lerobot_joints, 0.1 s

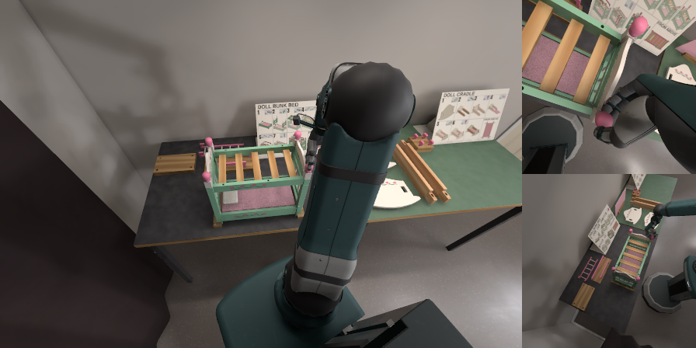R joints 39 16 110 54 1, 385 -241 336, -46 38 -80, 61 -51 -60, 22, tips 15 28 124, 21 66 125, 4 65 124. Torso joints 727. Base. Camera 8 139 895, 57 -29 -77, -45 -89 0
{"j1.pos": 38.8, "j2.pos": 15.7, "j3.pos": 109.9, "j4.pos": 54.4, "j5.pos": 0.9, "grip.pos": 23, "thumb_x.pos": 14.5, "thumb_y.pos": 28.3, "thumb_z.pos": 123.7, "index_x.pos": 20.9, "index_y.pos": 66.3, "index_z.pos": 124.5, "middle_x.pos": 3.8, "middle_y.pos": 64.9, "middle_z.pos": 124.2, "t1.pos": 727.4, "forward.pos": 0.0, "left.pos": 0.0, "turn_left.pos": 0.0}

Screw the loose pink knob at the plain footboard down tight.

{"j1.pos": 40.9, "j2.pos": 14.3, "j3.pos": 111.9, "j4.pos": 53.8, "j5.pos": 26.6, "grip.pos": 8, "thumb_x.pos": 17.6, "thumb_y.pos": 49.1, "thumb_z.pos": 116.6, "index_x.pos": 20.2, "index_y.pos": 54.3, "index_z.pos": 121.0, "middle_x.pos": 4.2, "middle_y.pos": 59.1, "middle_z.pos": 122.0, "t1.pos": 727.4, "forward.pos": 0.0, "left.pos": 0.0, "turn_left.pos": 0.0}
